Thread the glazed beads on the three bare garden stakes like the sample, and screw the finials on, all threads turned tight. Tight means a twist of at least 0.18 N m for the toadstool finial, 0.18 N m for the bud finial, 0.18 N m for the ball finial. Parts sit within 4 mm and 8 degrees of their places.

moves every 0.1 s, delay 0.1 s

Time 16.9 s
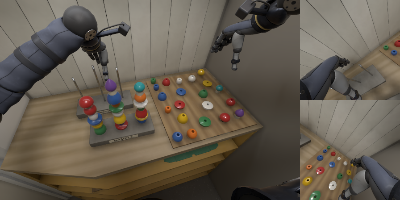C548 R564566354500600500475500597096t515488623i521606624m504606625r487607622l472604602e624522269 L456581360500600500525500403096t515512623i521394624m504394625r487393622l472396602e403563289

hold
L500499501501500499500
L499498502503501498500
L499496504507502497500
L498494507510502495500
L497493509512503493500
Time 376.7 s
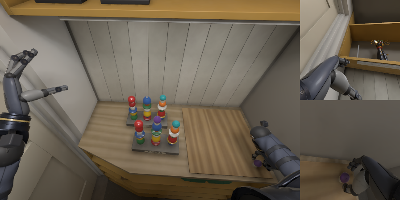C548 R641686305500600500581500442046t515516624i524577625m506577625r490540566l479539559e614612244 L427562328549503587548582470096t515512623i521394624m504394625r487393622l472396602e397625215

R500509500t500503500i500495500m500495500
R500505500t500503500i500496500m500495500
R500502500t500503500i500495500m500495500
Rt500504500i500496500m500495500
Rt500499500i500495500m500495500
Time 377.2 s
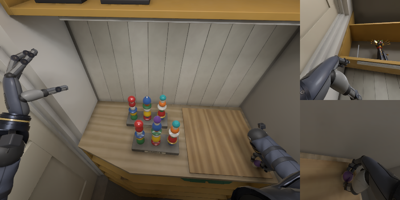C548 R641690305500600500581500442033t515521624i524570625m506569625r490540566l479539559e613614245 L427562328549503587548582470096t515512623i521394624m504394625r487393622l472396602e397625215

R500501500t500503500i499499500m500499500
Rt501508499i499498499m500498499r500500498l500500498
R500501500500499500500t501514498i499497499m500497498r500500497
R499494502500498500500t501512498l501500497
R498486507500495500500t501512498i499493499m500494498r500500497e507492501
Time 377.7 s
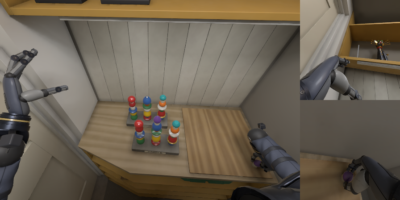C548 R642690305500600500582500442031t515522624i524568625m506568625r490540564l479539558e613614245 L427562328549503587548582470096t515512623i521394624m504394625r487393622l472396602e397625215

R496480519500491500500m500493498r500500497l501500498e509490508
R492476529500488500500r500500497l500500498e507492515
R487475538500485500500e505493520
R484475543500483500500r500500497l500500498e503493525
R481477544500482500500e501494526
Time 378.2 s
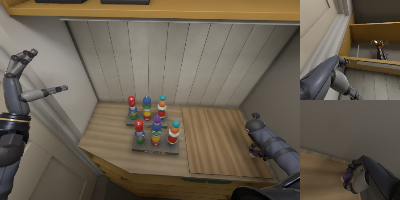C548 R638679318500600500591500459030t515523624i523568626m506567625r490540560l479540555e616609250 L427562328549503587548582470096t515512623i521394624m504394625r487393622l472396602e397625215

R479478543500482500500t500512497r500501498l500501498
R476478540500481500500
R474478538500481500500
R472480537500482500500r499501499l500501499
R471480535501482500500
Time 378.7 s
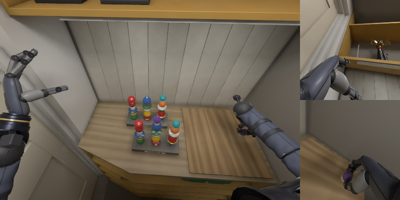C548 R626667341500600499600500493030t515523624i523568626m506567625r491541558l479540552e615607264 L427563328549503587548582470096t515512623i521394624m504394625r487393622l472396602e397625215

R469480532501481501500
R468480530500481501500r500501499l500501499
R467481528500482500500e494497520
R465481527501482500500e493497519
R463481524501482501500e492498517
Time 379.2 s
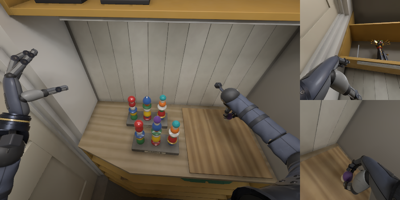C548 R608656359500600499596500528030t515523624i523568626m506567625r490542556l478542551e611606275 L427562328549503587548582470096t515512623i521394624m504394625r487393622l472396602e397625215

R462481522500482501500
R462482519500481500500
R461482517500481500500
R459482515500482501500
R459482514500482501500
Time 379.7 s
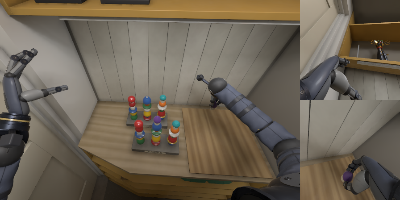C548 R587645371500600500580500560030t515523624i523568626m506567625r490542556l478542551e606606285 L427562328549503587548582470096t515512623i521394624m504394625r487393622l472396602e397625215

R458483512501482500500
R457483510501482500500
R457484509500481500500
R457484507500481500500
R455485505500482501500e486496515
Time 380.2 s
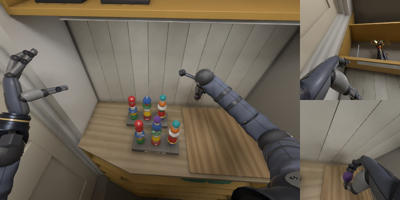C548 R564636377501600500554500584030t515523624i523568626m506567625r490542556l478542551e598606293 L427562328549503587548582470096t515512623i521394624m504394625r487393622l472396602e397625215

R455485504500482501500
R454485503500482501500
R453486501500482500500
R453486500500481500500
R453487499500481501500
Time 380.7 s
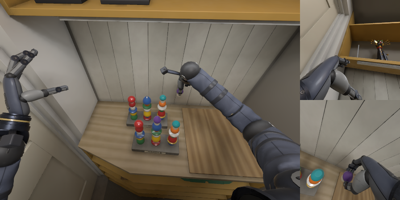C548 R538628380500600500521500598030t515523624i523568626m506567625r490542556l478542551e589604302 L427563328549503587548582470096t515512623i521394624m504394625r487393622l472396602e397625215

R452488499500482501500
R454489498500483500500
R471493498500490500500
hold
R501500500
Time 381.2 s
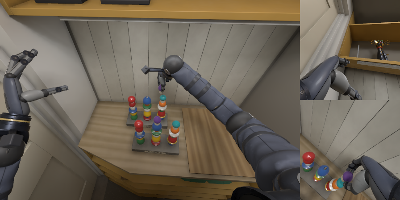C548 R515622379501600500491500600030t515523624i523568626m506567625r490542556l478542551e577603309 L427563328549503587548582470096t515512623i521394624m504394625r487393622l472396602e398625215

hold
hold
hold
R480497500500493500500
R462494499500486500500e481494511
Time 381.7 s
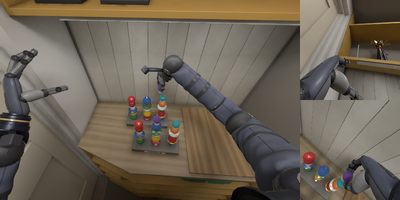C548 R515622379500600500491500600030t515523624i523568626m506567625r490542556l478542551e577603309 L427563328549503587548582470096t515512623i521394624m504394625r487393622l472396602e397625215

R462494500501487500500
R471497501500490500500
R481499501500494500500
R490499501
R496499500500499501500
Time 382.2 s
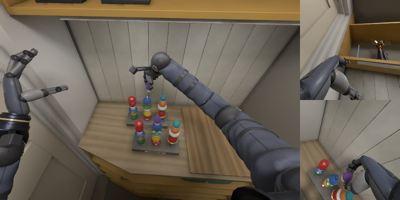C548 R498620379501600500471500596030t515523624i523568626m506567625r490542556l478542551e568601313 L427562328549503587548582470096t515512623i521394624m504394625r487393622l472396602e398625215

hold
hold
hold
hold
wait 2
R499502500500500501500
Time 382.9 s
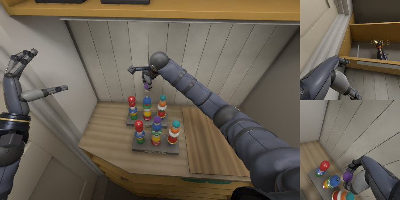C548 R497620380500600500470500596030t515523624i523568626m506567625r490542556l478542551e567601313 L427562328549503587548582470096t515512623i521394624m504394625r487393622l472396602e397625215

R498504500499500502500
R498509500
R498514500499500501500
R498518499t501512498m499495499r500501500
R499518499
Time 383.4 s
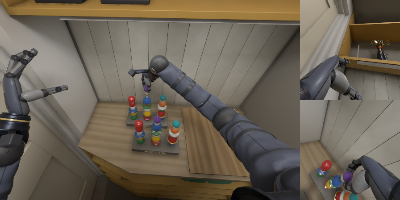C548 R496625380497600498470501596030t515523624i523568626m506567625r490542556l478542551e566602312 L427562328549503587548582470096t515512623i521394624m504394625r487393622l472396602e397625215

R500514500
R500509500
R500506500
R500503500
R500501500
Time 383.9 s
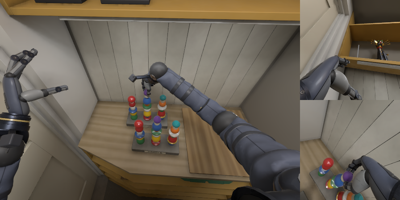C548 R496631380497600498470501596030t515523624i523568626m505567626r490543556l478542551e567605310 L427562328549503587548582470096t515512623i521394624m504394625r487393622l472396602e397625215

Rm501494498
hold
hold
R500501500
R500502500500504500500
R501503500500522500500
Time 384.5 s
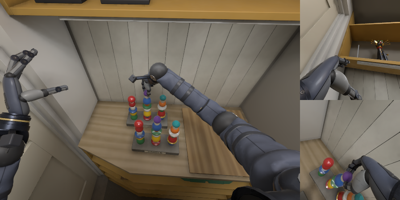C548 R496632380497600499471500596029t515522625i523567626m506566625r490543556l478542551e567605310 L427562328549503587548582470096t515512623i521394624m504394625r487393622l472396602e397625215

R501503500500541500500
R501503500500550500500e462503501
R501503500499552500500
R501503500499552499500
R501503500500549499500
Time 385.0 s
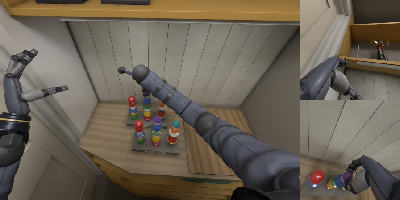C547 R496632380496600501549501587029t514522625i524566625m506566625r490543556l478542551e551607311 L427562328549503587548582470096t515512623i521394624m504394625r487393622l472396602e398625215

R500503500500530499500i500496499m500496499
R500503500500511499500
hold
Rt504513498
Rt503510498i500497499m500497499
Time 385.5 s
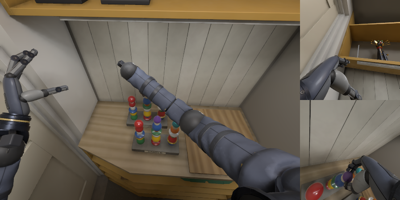C547 R496632380497600503577500564029t513522625i524566625m506566625r490543556l478542551e537604311 L427562328549503587548582470096t515512623i521394624m504394625r487393622l472396602e397625215

R500503501499499500500t501503500i500499500m500499500
R500503501498494499500t499499500i500501500m500501500
R500503501499477499500t499498500i500502500m500502500e523505501
R500503500499460499500t499497500i500503500m500504500
R500502500499452499500t500496500i500504500m500504500
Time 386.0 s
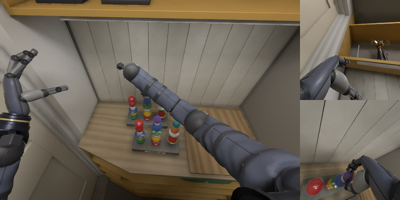C548 R496632379499600501560500580033t513520625i525568625m506568625r490543556l478542551e542605311 L427563328549503587548582470096t515512623i521394624m504394625r487393622l472396602e398625215

R500500499499451500500t501496500i499506500m500506500r500499502l501498502
R500499499500451500500t502499500r500498506l500499503
R500499499500450500500t502501500r500499504l501498506e541494500
R500500499500450500500t501502500r500499503l500499503
R500499500500451501500r500500502
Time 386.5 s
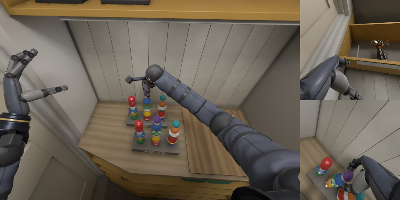C548 R496633379501600499471501596042t515517625i524575625m506575625r490541561l479540555e564606310 L427562328549503587548582470096t515512623i521394624m504394625r487393622l472396602e397625215

R501499501500451501500l500500502
R501499501500451501500r500500502
R500499501500451501500r500500502
R500499501500451501500r500500502l500500502
R499499500500451501500r500500502
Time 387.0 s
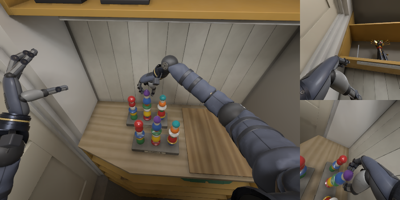C548 R496633379501600500406501534041t515518625i524575625m506575625r490541564l478540558e571598314 L427562328549503587548582470096t515512623i521394624m504394625r487393622l472396602e397625215

R499499500500452501500
R499499500500459501500r500499501l501499501
R500500500500467500500
R501501500500471499500
R501500500500480500500
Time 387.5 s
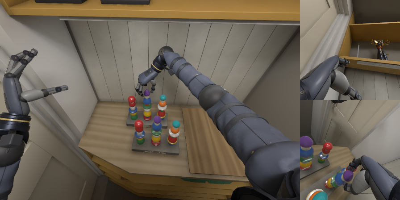C548 R496633379500600500409500458041t515518625i524575625m506575625r490540566l479539560e553586322 L427562328549503587548582470096t515512623i521394624m504394625r487393622l472396602e397625215

R500499500500491500500
R501500500
hold
hold
hold
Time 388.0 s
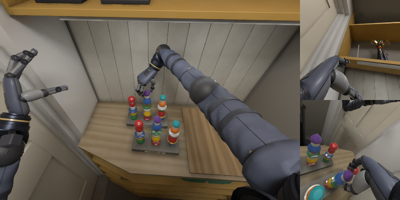C548 R496632379500600500416500446041t515518625i524575625m506575625r490540566l479539560e543579324 L427562328549503587548582470096t515512623i521394624m504394625r487393622l472396602e397625215

R500501500500502500500t500506500i500495500m500495500
Rt500510500i500491500m500491500
R500500500500503500500t500506499i500498499m500498499l500500499
R500500501501506500500t501509498i500497499m500497499r500500498l500500498
R501500501501516500500t501512497i499496499m500496498r500500497l501500497
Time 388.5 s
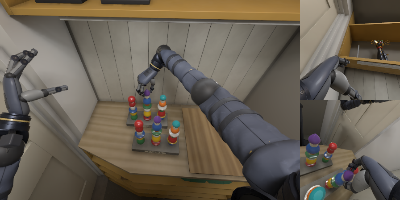C548 R496633379500600500413500450033t515523625i524571625m506571625r490540566l479539559e545580324 L427562328549503587548582470096t515512623i521394624m504394625r487393622l472396602e397625215

R500500500500527500500t501510497i499494499r500500497
R500500500500534500500t501510498i499493499m500494499r500500497l501501497
R500501500500540500500r500500497
R500501500500546500500r500500497l500500498
R500501500500548501500r500500497l500500498e533517484
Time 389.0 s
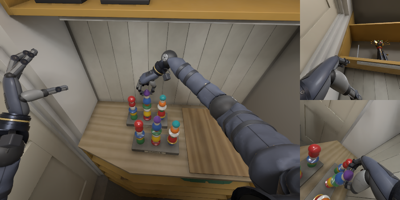C547 R496633379501600500400501508030t515524624i524570625m506570625r491540561l479540555e563593318 L427562328549503587548582470096t515512623i521394624m504394625r487393622l472396602e397625215

R500501500500548501500
R500501500500549500500t500511498r500501498l500501498
R500501500500549500500
R500501500500549500500
R500501501500549500500r499501499l500501499
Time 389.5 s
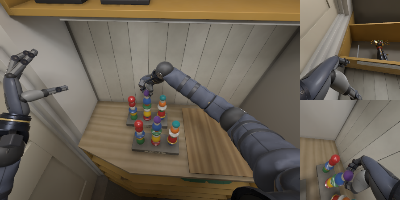C548 R496633379500600500455500589030t515524624i524570625m506570625r491541558l479540552e571603311 L427563328549503587548582470096t515512623i521394624m504394625r487393622l472396602e397625215

R500501501500549500500
R500501501500549500500
R500501501500549499500t502512498i499495499r500501499l500501499
R500501501500549499500
R500501501500549499500
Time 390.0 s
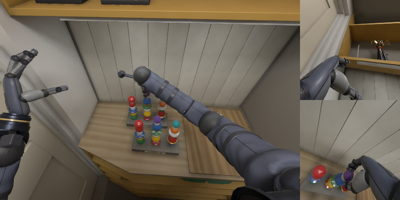C547 R496633379499600500536500593031t514524625i524569625m506569625r490542557l478542551e555606311 L427563328549503587548582470096t515512623i521394624m504394625r487393622l472396602e398625215

R500501501499544499500
R500500501499526499500
Re493494503
hold
hold
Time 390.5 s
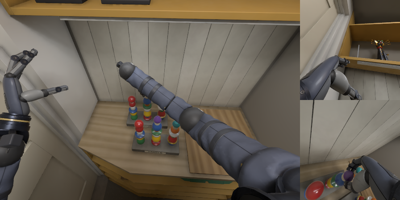C548 R496633379500600500577500564031t514524625i524570625m506570625r490542556l478542551e537602312 L427562328549503587548582470096t515512623i521394624m504394625r487393622l472396602e398625215

R501501501500499500500t502508498i499497499m500497499r500501500
R500500501500494500500t500503500i500499500m500499500r500501500
R501500501500477500500t500499500i500501500m500501500r500499500
R501500501500460500500t499498500i500502500m500503500r500499500
R501500500500453500500t500497500i500504500m500504500
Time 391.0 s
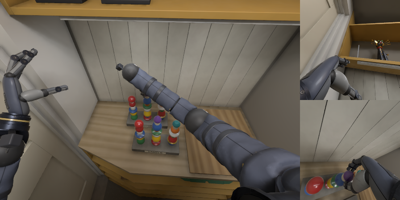C548 R496633379500600500559500580033t514522625i524570625m506570626r490542556l478542551e542604312 L427562328549503587548582470096t515512623i521394624m504394625r487393622l472396602e398625215

R501500500499451500500t499496500i500505500m500505500e548502498
R501500500499451501500t500497500i500503500m500503500r500498503l500499501
R500499500500451501500r500499506l501498505
R500499499500450501500t501500500l500498504
R500500500499450501500r500500503l500499506
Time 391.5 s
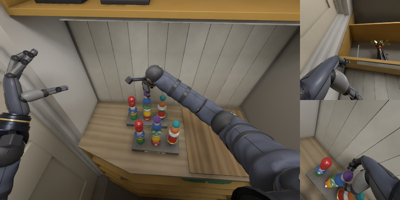C548 R496633379501600500471500596042t514518625i524575625m506575626r490540560l479540554e565605311 L427563328549503587548582470096t515512623i521394624m504394625r487393622l472396602e397625215

R500500501500451501500r500500502l500499504
R500499501500452501500r500500502
R500499501500452501500r500500502
R500498502500453501500r500500502l501500501
R499499501499453501500r500500502
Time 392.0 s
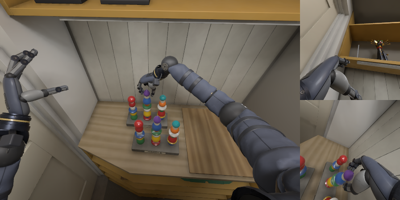C548 R496633379501600500406501534042t515518625i524575625m506575626r490540564l478539559e572598314 L427563328549503587548582470096t515512623i521394624m504394625r487393622l472396602e397625215

R499499500499452501500
R499499500500459501500
R499499500501467500500
R500500500501471500500
R501500500500478500500
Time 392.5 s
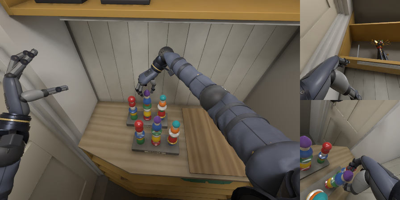C548 R496633379499600500411500455042t515518625i524575625m506575626r490540566l479539559e549583323 L427563328549503587548582470096t515512623i521394624m504394625r487393622l472396602e398625215

R501500500500489499500
R501500500
hold
hold
hold
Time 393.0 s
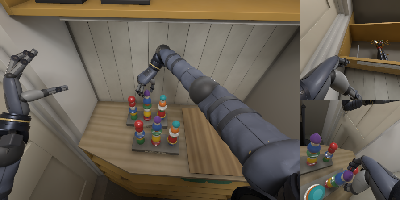C548 R496633379500600500416500446042t515518625i524575625m506575626r490540566l479539559e543578324 L427563328549503587548582470096t515512623i521394624m504394625r487393622l472396602e397625215

R500500500500501500500t500505500i500497500m500496500
R500500500500502500500t500513500i500488500m500488500
R500500500500503500500t500503499i500499500m500499499
R500500500500506500500t501506498i499498499m500498498r500500499l500500499
R501501501500516500500t501511497i499497499m500497498r500500497l500500497
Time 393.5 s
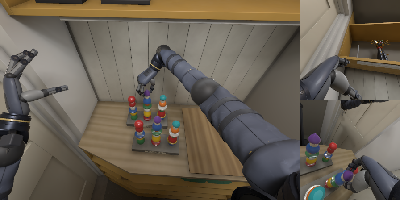C548 R496633379500600500414500450033t515523625i524571626m506571626r490540566l479539559e545580324 L427563328549503587548582470096t515512623i521394624m504394625r487393622l472396602e398625215

R501501500500527500500t501512498i499495499m500495499
R501500499500534501500i499494499r500500497l501500497
R500501499500541501500m500495499r500500497l501501498e544525485
R500502500500546500500t502510498i499493499l501501498
R500501500500547500500r500500497l500500498
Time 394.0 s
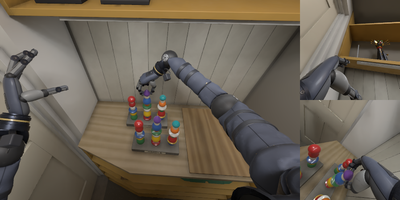C548 R496633379500600500400500509031t514525624i524571625m506570625r491540561l479540555e564593318 L427563328549503587548582470096t515512623i521394624m504394625r487393622l472396602e397625215

R500501500500546500500
R499502500500546500500r499501497l500500498
R499502500500547500500
R500501500500547500500
R499502500500548500500r500501499l500501499
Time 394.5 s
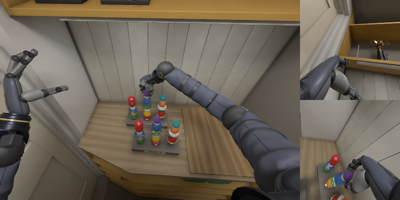C547 R496633379500600500444500583031t515525624i524571625m506570625r490541558l479540553e574600312 L427563328549503587548582470096t515512623i521394624m504394625r487393622l472396602e397625215

R499502501500549499500
R499501501500549499500
R499501501500549499500i499495499r500501499l500501499
R499501501499549500500
R500501501499549500500
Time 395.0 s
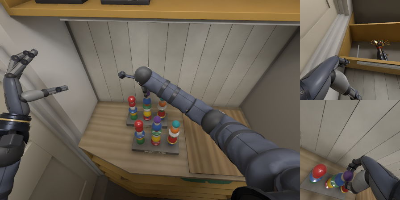C547 R496633379499600500532500595031t514524624i524570625m506569625r490542556l478541551e557605312 L427563328549503587548582470096t515512623i521394624m504394625r487393622l472396602e397625215

R500501501499547499500
R499501500499530498500
R500501500500511499500
Rt504512498r500501499
hold
